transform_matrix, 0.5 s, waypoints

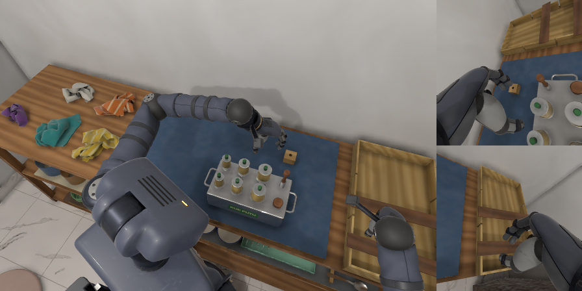R 511 -370 269, 0 0 -100, 99 -17 0, 25, tips 14 27 124, 24 67 125, 7 66 125, -10 41 66, -22 39 59. L 534 14 303, 1 -1 -100, -84 55 -1, 68, tips 15 -5 124, 24 -88 125, 6 -89 125, -10 -41 63, -22 -40 57. Base. Camera 32 -200 1029, 45 39 -81, 65 -76 -1
right matrix: 0.171 0.985 0.002 0.511 0.985 -0.171 -0.004 -0.370 -0.003 0.002 -1.000 0.269; gripper: 0.025; thumb: 0.014 0.027 0.124; index: 0.024 0.067 0.125; middle: 0.007 0.066 0.125; ring: -0.010 0.041 0.066; little: -0.022 0.039 0.059
left matrix: -0.547 -0.837 0.009 0.534 -0.837 0.547 -0.007 0.014 0.001 -0.012 -1.000 0.303; gripper: 0.068; thumb: 0.015 -0.005 0.124; index: 0.024 -0.088 0.125; middle: 0.006 -0.089 0.125; ring: -0.010 -0.041 0.063; little: -0.022 -0.040 0.057
base: 0.000 0.000 0.000

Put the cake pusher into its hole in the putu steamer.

right matrix: 0.171 0.985 0.002 0.511 0.985 -0.171 -0.004 -0.370 -0.004 0.003 -1.000 0.269; thumb: 0.015 0.027 0.125; little: -0.022 0.039 0.058
left matrix: -0.547 -0.837 0.004 0.524 -0.837 0.547 -0.004 0.082 0.001 -0.005 -1.000 0.307; gripper: 0.069; index: 0.024 -0.089 0.125; middle: 0.006 -0.090 0.125; ring: -0.010 -0.041 0.066; little: -0.022 -0.040 0.058
